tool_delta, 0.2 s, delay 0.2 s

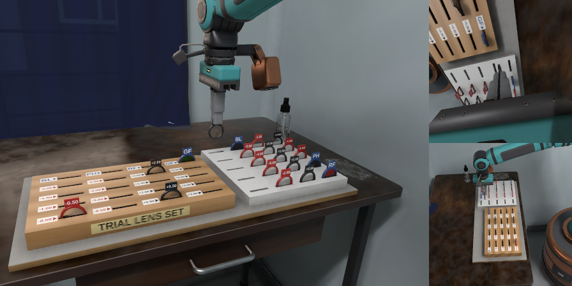R 14 211 719, 0 100 0, -41 0 91, 2. Camera 338, 2 35 94, 100 -4 0

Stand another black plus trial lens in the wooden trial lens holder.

R555409489500500500498
